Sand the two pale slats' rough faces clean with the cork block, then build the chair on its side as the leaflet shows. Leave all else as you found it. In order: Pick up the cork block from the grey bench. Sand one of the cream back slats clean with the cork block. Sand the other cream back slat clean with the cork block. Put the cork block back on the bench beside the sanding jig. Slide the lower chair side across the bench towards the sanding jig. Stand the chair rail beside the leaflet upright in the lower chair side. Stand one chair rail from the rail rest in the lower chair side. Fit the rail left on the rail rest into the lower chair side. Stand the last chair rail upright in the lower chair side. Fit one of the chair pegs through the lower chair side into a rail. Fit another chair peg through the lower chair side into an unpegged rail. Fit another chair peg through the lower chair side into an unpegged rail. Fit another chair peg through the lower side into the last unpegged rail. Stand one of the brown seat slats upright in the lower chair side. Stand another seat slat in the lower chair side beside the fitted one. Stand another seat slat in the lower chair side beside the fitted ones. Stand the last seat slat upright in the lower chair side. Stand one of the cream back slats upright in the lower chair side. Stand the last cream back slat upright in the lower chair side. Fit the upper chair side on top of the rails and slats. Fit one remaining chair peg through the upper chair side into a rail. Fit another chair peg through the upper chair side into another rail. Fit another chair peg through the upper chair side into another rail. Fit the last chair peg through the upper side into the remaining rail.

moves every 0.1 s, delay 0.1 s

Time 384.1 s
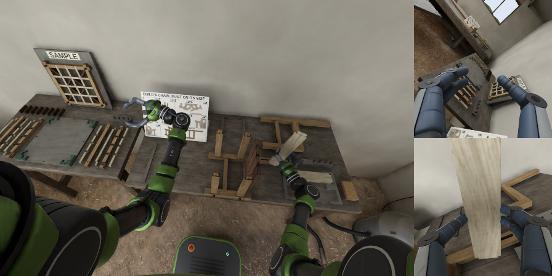C555 R601701367518522596594525477053t500465644i512536646m488536646e563658244 L415641378401516495485432571051t500535645i512466646m488466646e455653284 E508555

R469506511513494481500
R471511510511494482500
R474515507509496484500
R483512504506497490500
hold
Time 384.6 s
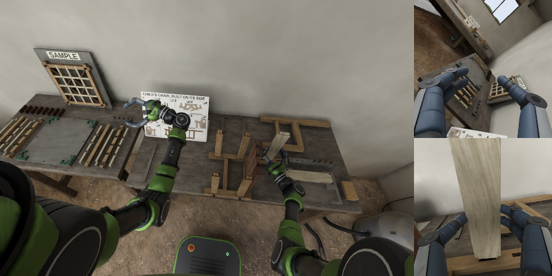C555 R589705371513501599599503487053t500465644i512536646m488536646e565658250 L415641378401516495485432571051t500535645i512466646m488466646e455653284 E508555

R497501500
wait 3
R500499499
hold
R501499499
R501499499
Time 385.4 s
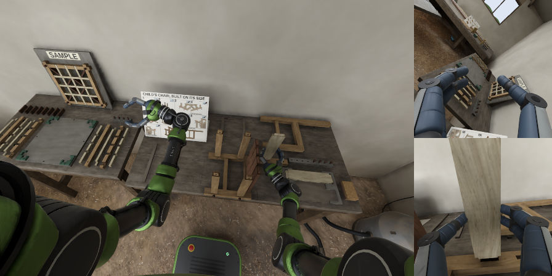C555 R588706372512499599599501488053t500465644i512536646m488536646e565657251 L415641378401516495485432571051t500535645i512466646m488466646e455653284 E508555

hold
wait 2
R500500499500500499500
R500502498
R501504498500501499500
R500505498
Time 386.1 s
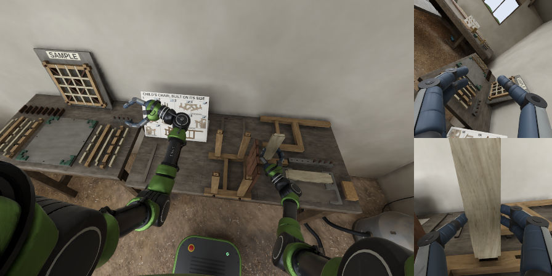C555 R588707372512499599599500488053t500465644i512536646m488536646e565657251 L415641378401516495485432571051t500535645i512466646m488466646e455653284 E508555

R500505499
R500506499
R500506499
R500506499
R500506499
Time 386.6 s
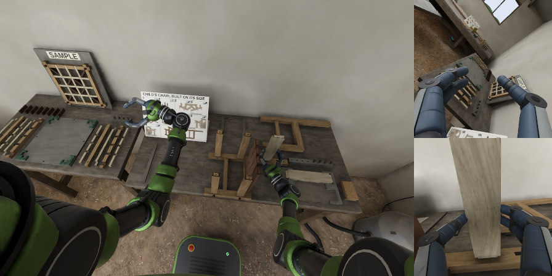C555 R588710372513499599599500487053t500465644i512536646m488536646e566657253 L415641378401516495485432571051t500535645i512466646m488466646e455653284 E508555

R500506499
R499506499
R499506499
R499507498
R500499499
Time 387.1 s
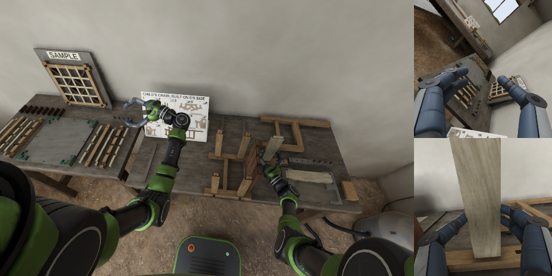C555 R588711372513498599599500487053t500465644i512536646m488536646e568656257 L415641378401516495485432571051t500535645i512466646m488466646e455653285 E508555

hold
R500499499
hold
hold
hold
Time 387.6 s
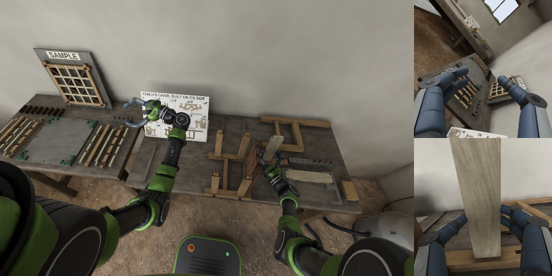C555 R588711372513499599599500487053t500465644i512536646m488536646e567656255 L415641378401516495485432571051t500535645i512466646m488466646e455653284 E508555

Rt500521495i500481496m500481496
Rt500505499i500495499m500495499
Rt500499500i500501500m500501500
Rt500498500i500502500m500502500
Rt500497500i500503500m500503500
R499499498t500496500i500505500m500505500
Rt500495501
Ri500502500m500502500
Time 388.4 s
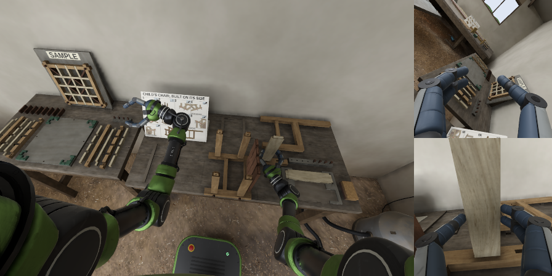C555 R588711372513499599599500487063t500460644i512540647m488540647e567657255 L415641378401516495485432571051t500535645i512466646m488466646e455653284 E508555

R500499499
hold
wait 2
R498499486
R497499475499501501500
R498499472495505506500
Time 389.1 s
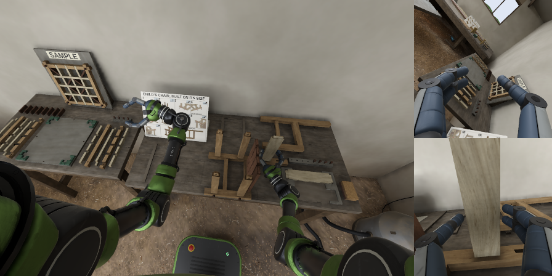C555 R588711369513500599599500487067t500457645i512542647m488542647e565657251 L415641378401516495485432571051t500535645i512466646m488466646e455653284 E508555

R503497478492509510500
R509497485490512514500
R515497488489513515500
R522497489489514515500
R528497489489514515500
